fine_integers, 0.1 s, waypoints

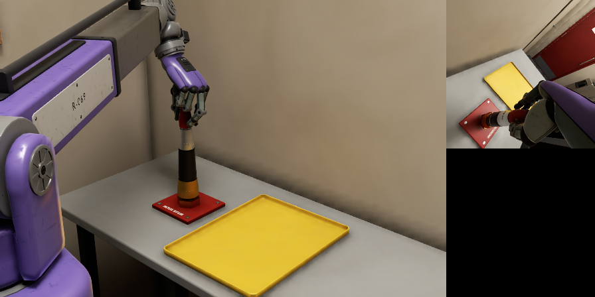R 605 387 1018, -16 10 -98, 27 -95 -14, 24, tips 16 25 122, 24 64 123, 6 65 123, -8 29 65, -17 31 57. Base. Camera -109 -681 1483, 56 73 -39, 79 -61 -1
60491,38687,101779,-29828,-4259,2221,2439,1555,2543,12233,2362,6442,12314,615,6522,12281,-756,2892,6516,-1681,3095,5662,0,0,0

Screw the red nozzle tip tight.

60613,38846,101779,-28403,-10844,2522,2807,1455,2243,12233,2362,6741,12314,615,6822,12281,-762,2898,6345,-1643,3099,5696,95,-2,2
